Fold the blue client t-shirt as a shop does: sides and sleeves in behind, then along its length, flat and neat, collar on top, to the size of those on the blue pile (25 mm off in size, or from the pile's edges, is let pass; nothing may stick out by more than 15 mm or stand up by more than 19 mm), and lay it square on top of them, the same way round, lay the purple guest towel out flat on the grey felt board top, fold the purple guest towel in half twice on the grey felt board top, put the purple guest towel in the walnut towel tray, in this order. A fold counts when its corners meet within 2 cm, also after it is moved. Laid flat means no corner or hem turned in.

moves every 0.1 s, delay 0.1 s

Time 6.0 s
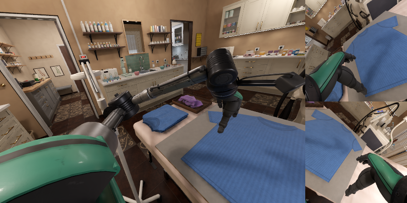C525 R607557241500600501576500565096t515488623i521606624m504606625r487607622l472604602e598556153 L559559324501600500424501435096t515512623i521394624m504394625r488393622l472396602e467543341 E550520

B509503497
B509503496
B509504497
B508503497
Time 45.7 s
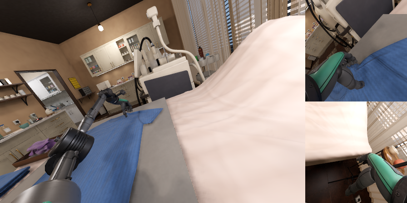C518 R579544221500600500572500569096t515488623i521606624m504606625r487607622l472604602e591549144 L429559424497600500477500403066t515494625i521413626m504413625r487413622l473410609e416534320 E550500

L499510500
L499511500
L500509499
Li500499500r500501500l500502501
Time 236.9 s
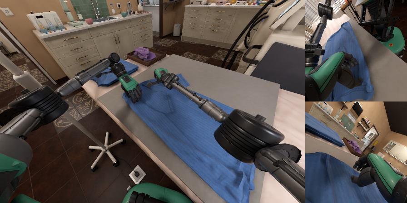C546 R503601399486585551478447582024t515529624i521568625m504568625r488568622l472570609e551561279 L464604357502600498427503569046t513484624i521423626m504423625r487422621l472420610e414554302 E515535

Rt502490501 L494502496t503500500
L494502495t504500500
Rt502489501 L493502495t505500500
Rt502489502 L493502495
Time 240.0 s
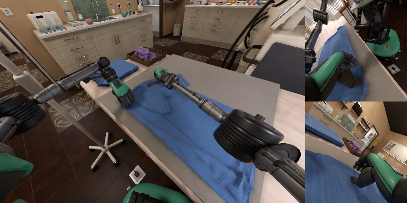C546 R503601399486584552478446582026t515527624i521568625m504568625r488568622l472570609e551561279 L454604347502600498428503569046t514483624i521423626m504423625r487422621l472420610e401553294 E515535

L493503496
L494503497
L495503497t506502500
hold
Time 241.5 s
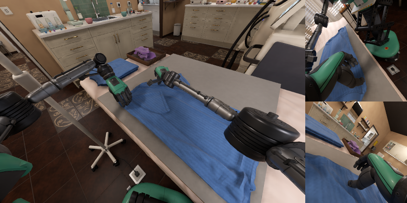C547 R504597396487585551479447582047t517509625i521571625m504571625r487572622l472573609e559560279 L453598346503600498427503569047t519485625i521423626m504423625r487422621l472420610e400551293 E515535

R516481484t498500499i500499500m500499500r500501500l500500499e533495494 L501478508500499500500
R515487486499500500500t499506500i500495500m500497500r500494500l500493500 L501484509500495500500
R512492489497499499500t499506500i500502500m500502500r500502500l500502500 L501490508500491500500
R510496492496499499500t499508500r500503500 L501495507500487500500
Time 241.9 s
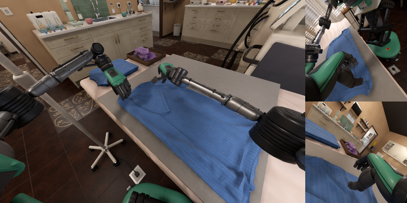C547 R510589391487585551479447582048t516509624i521571625m504571625r487572622l472573609e572558277 L453589350503600498426504567046t515484625i521423626m504423625r487422621l472420610e402549296 E515535

R509497494496499499500t499507500 L500496506500484500500
R509499494496499499500t500505500 L500497506500482500500
R509498494496499499500t500502500i500501500m500501500r500501500l500501500 L500497507500482500500
R510498493496499499500t500501500 L500497507501482500500
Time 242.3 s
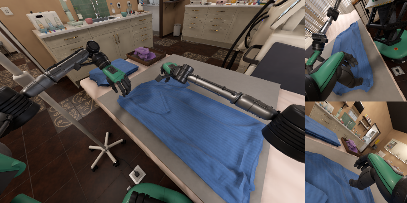C547 R514588388487588547477452584042t515517625i521575625m504575625r487575622l472577609e578555276 L453587353503600498413504549046t515484625i521423626m504423625r487422621l472420610e400548294 E515535

R511498493496499499500r500501500 L499498508501482500500
R511498493496499499500 L499497509500482499500
R512498492496499499500i500501500 L500497510500482499500
R513499492496499498500t500499500 L500497510500482500500
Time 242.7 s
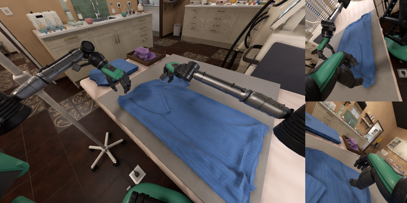C547 R519587385488590542475457587042t515518625i521575625m504575625r487576622l472578609e582553275 L453586357504600499403504525046t515484625i521423626m504423625r487422621l472420610e396548291 E515535

R514499492496499498500m500501500l500501500 L500498510500482500500
R514498491496499499500 L500498511501482500500e493495494
R515498491496499499500r500501500 L499498512501482500500e494494496
R516498491496499499500 L499497513501482500500
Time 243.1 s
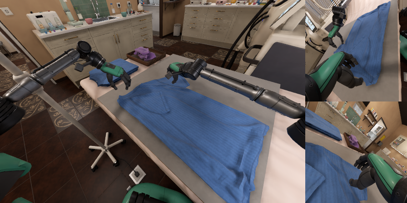C547 R524587381489593536473462588044t515518625i521576625m504576625r487576622l472578609e587551273 L453586361504600500400504499046t515484625i521423626m504423625r487422621l472420610e394547289 E515535

R515499490496499499500l500501500 L500498512500483499500
R515499490496500499500e513492494 L499498513500483499500
R516499490496500499500t500499500i500501500m500501500 L499498514500482500500
R517499490496499499500 L500499514501482500500
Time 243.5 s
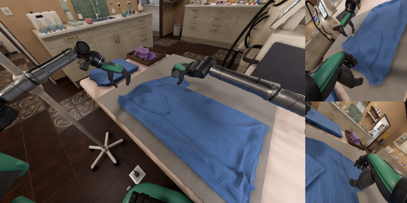C547 R531587377490595531472467590044t515517625i521576625m504576625r487577622l472579609e592548270 L453584367505600501404505474046t515484625i521423626m504423625r487422621l472420610e392545287 E515535

R517499490496499499500 L500498514501482500500
R516499491496499499500 L499499513500484500500
R513499492496499499500r500501500 L500499511500486500500
R510500494 L500500509501490500500
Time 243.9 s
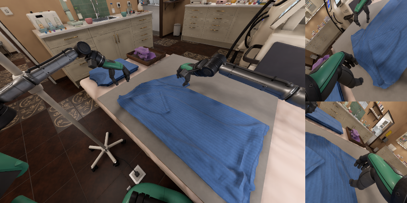C547 R538586372492596526470473591045t515517625i521577625m504577625r487577622l472579609e597546267 L452584372505600502413505450046t515484625i521423626m504423625r487422621l472420610e392545287 E515535

R508499496498500499500 L500499506501493500500
R504500497 L500499503500496500500
hold
hold
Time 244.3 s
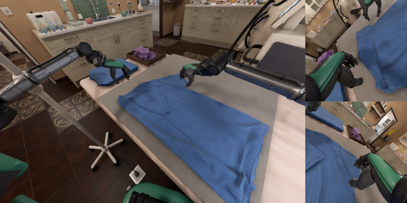C547 R541586370492597523469476592045t515517625i521577625m504577625r487578622l472579609e599545266 L453583375505600503420505441046t515484625i521423626m504423625r487422621l472420610e392545287 E515535

R500500500
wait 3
L499500499
hold
hold
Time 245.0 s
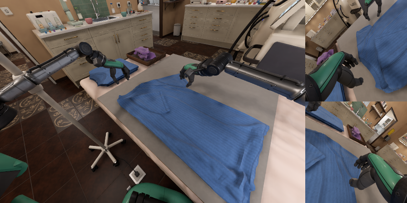C547 R541586370493597523469476592045t515517625i521577625m504577625r487578622l472579609e599545266 L452584375504600503420505441046t515484625i521423626m504423625r487422621l472420610e392545287 E515535

hold
B500500497
B500500489
B500500476
B500500463
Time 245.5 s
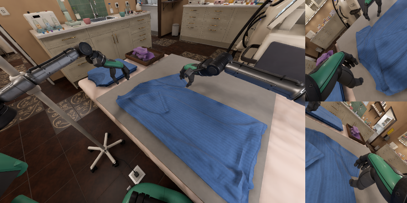C547 R541586370493597523469476592045t515517625i521577625m504577625r487578622l472579609e599545267 L452584375505600503420505441046t515484625i521423626m504423625r487422621l472420610e391545286 E515535

B500500452
B500500442
B500500433
B500500426
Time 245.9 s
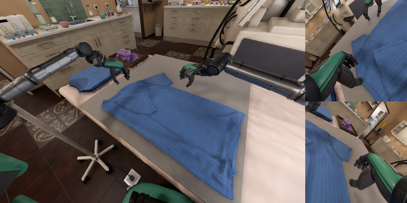C547 R541586370493597523469476592045t515517625i521577625m504577625r487578622l472579609e598545268 L452584375504600503420505441046t515484625i521423626m504423625r487422621l472420610e390545284 E515535

B500500422
B500500421
B500500421
B500500423
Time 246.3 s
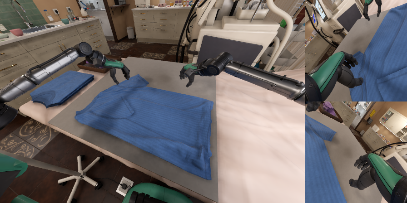C547 R541586370492597523469476592045t515517625i521577625m504577625r487578622l472579609e597545269 L452584375504600503420505441046t515484625i521423626m504423625r487422621l472420610e389545284 E515535

B500500427
B500500434
B500500442
B500500452
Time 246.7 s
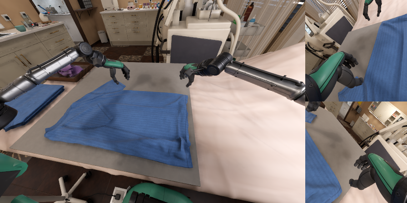C547 R541586370492597523469476592045t515517625i521577625m504577625r487578622l472579609e598545268 L452584375504600503420505441046t515484625i521423626m504423625r487422621l472420610e390545285 E515535

B500500464
B500500477
B500500489
hold
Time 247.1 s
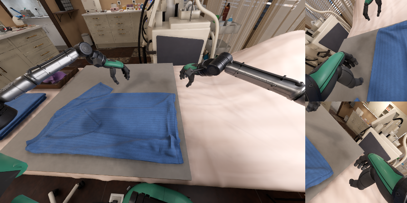C547 R541586370492597523469476592045t515517625i521577625m504577625r487578622l472579609e599545266 L452584375504600503420505441046t515484625i521423626m504423625r487422621l472420610e391545287 E515535

hold
R499500500500499500500 L498500500500498500500
R498500499500497500500l500501500 L496499501500495500500
R497500499499496499500 L493499502500491500500
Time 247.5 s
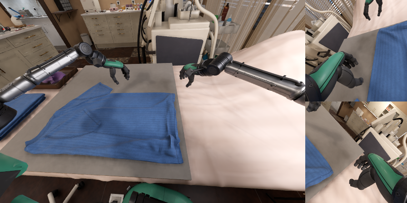C547 R541586370492597523468476592045t515517625i521577625m504577625r487578622l472579609e599545266 L452584375504600503421505439046t515484625i521423626m504423625r487422621l472420610e392545287 E515535

R496500499499494499500 L491499503500487500500
R494500499498493499500 L489500503500485500500
R494501498498492499500t500499500i500501500m500501500r500501500 L487500504500483500500
R494500498498492499500 L487500504501482500500
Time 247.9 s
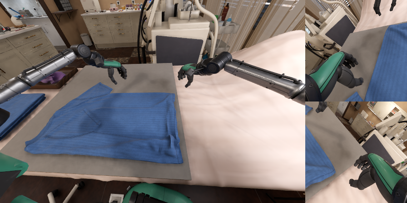C547 R538587370492598520460478589046t515517625i521577625m504577625r487578622l472580609e598545267 L448584377504600503434505425046t515484625i521423626m504423625r487422621l472420610e390544285 E515535

R494501498498492499500 L487499504501482500500t500501500i500499500m500499501r500499500l500499500
R493500498499491499500 L487499504500482500500
R493500498499491499500t500499500l500501500 L486499505500482501500
R493501498498492499500 L487500505500482501500
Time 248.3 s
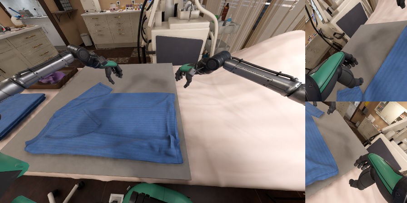C547 R536587369491598517449481584047t515516625i521578625m504578625r487579622l472580609e596545268 L442584379503600505455505411048t515484625i521422626m504422626r487421621l472420610e387543282 E515535

R493501498498492499500 L487500505500482500500
R493501498498492499500 L487500504500482500500
R494500498499492499500i500501500r500501500 L487499504500483500500
R494501497498491499500 L487499504500483501500
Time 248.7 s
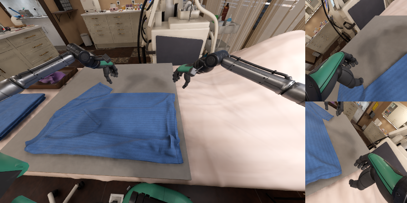C547 R533588368491599513439484578048t515515625i521578625m504578625r487579622l472581609e594546270 L437584381501600505480505402048t515485625i521422626m504422626r487421621l472420610e387542282 E515535

R493501497498491499500 L487499505500482501500t500501500i500499500r500499500l500499500
R493501498498492499500 L487500505500482500500
R493501498499492499500t500499500i500501500m500501500l500501500 L487500505501482500500
R494501498498492499500 L487500504500482501500
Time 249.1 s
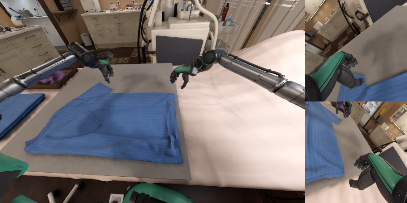C547 R530588367491599510430487570048t515515625i521579625m504578625r487579622l472581609e591547272 L431584383500600505505505400049t515485625i521421625m504422626r487421621l472419610e387543282 E515535

R494501497498492499500 L488499504500482501500m500499500
R493501497499491499500 L488499505501482500500e504499505
R494501497500492499500 L487500505501483499500e505498507
R493501497501492498500 L487501504501483499500
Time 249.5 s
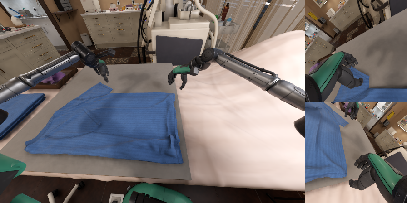C547 R527589366492599507421489561050t515514625i521579625m504579625r487579622l472582609e587547274 L426584385499600506531506405049t515485625i521421625m504421626r487421621l472419610e389543285 E515535

R494501497502492498500 L487501504501482499500
R493501497502492498500 L487501504501482500500
R494501497502492498500e496497503 L488501505502483500500t500501500r500499500l500499500
R494501497502492498500 L488502505502483499500
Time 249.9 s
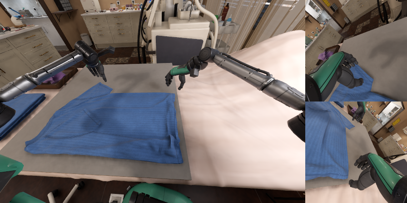C547 R525589365494599508415490551050t515514625i521579625m504579625r487579622l472582609e585548275 L420584387499600507554506416049t515485625i521421625m504421626r487421621l472419610e391544287 E515535

R494501496502492499500 L488503504501482499500
R494502496501492499500 L487504504501482499500
R494501496501492498500 L488504505502482499500
R493501496501492498500 L487504505502482499500
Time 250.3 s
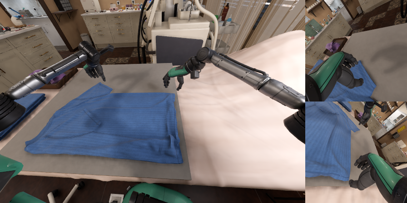C547 R522590364495599510409491540050t515514625i521579625m504579625r487579622l472582609e583548276 L415586389499600509574507433050t515486625i521421625m504421626r487420621l472418610e395545290 E515535

R493501496502492498500 L488504504501483499500i500499500
R494502496502492498500 L488504504501483500500
R494502496502492498500 L488505505502482500500
R494502496501492499500 L488505505502482499500
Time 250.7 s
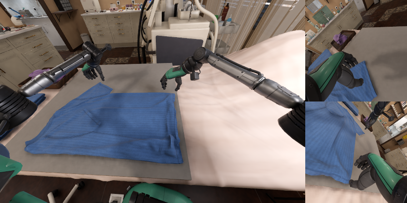C547 R520591362497599512405493529050t515514625i521579625m504579625r487579622l472582609e581548276 L410588391498599510588507454051t515486625i521420625m504421626r487420621l472418610e399547294 E515535

R494501496501492499500 L487505505501482499500
R494501496502492498500 L487505505501483499500
R494501496502492498500 L488506505502483499500m500499500e516498511
R495501496501493498500 L489505504502484500500
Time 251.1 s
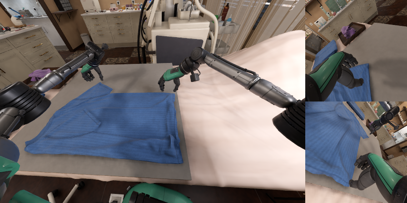C547 R517592360498599514402495518050t515514625i521579625m504579625r487579622l472582609e579548277 L404590393497599511597505478051t515486625i521420625m504421626r487420621l472418610e406548299 E515535

R496501497501494499500 L491504503501486500500
R497501497501495499500 L493503502501490500500
R497500498501497499500 L495502502501493500500
L497501501501496500500
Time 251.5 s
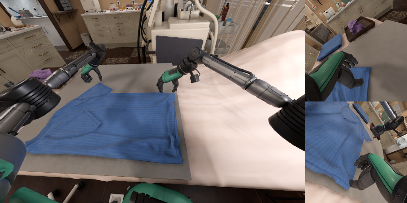C547 R516593359498599515401497510050t515514625i521579625m504579625r487579622l472582609e577548278 L401592394495599512600505496051t515486625i521420625m504420626r487420621l472418610e412547302 E515535

R499499499
R500500499 L500499500500500500500
hold
hold
hold
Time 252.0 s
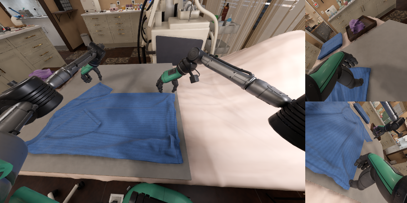C547 R515592359499599516400497509050t515514625i521579625m504579625r487579622l472582609e577548278 L400592395495599512600505498051t515486625i521420625m504420626r487420621l472418610e414547303 E515535

hold
L501499500
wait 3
R500505502 L500505502
R501511505 L499511503
